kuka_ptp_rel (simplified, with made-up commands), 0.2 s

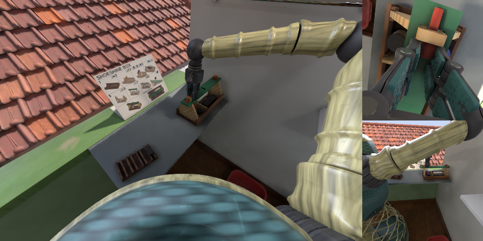R joints 119 36 65 108 -69 -77 -73, 693 -94 184, 0 1 -100, 68 74 0, 17. Torso joints 643. Base. Camera 127 -3 608, 66 -3 -75, -5 -100 0

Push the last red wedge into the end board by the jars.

PTP_REL {A1 0.22, A2 -0.13, A3 -0.06, A4 0.06, A5 -0.08, A6 0.02, A7 0.64}
GRIP(32.1)
SET_base({forward -0.3, left 0.0, turn_left 0.05})
